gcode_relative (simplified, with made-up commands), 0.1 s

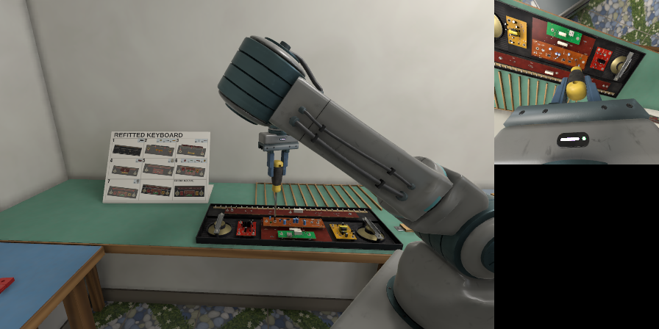R 503 -63 201, 0 0 -100, 38 92 0, 31. Base. Camera 45 465 445, 71 -63 -30, -66 -75 1

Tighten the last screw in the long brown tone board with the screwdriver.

G91 G1 X-0.1 Y0.2 Z0.4 A-0.2 B-0.1 C12.3 S22.4
M100 (base) -0.1 0.0 0.0
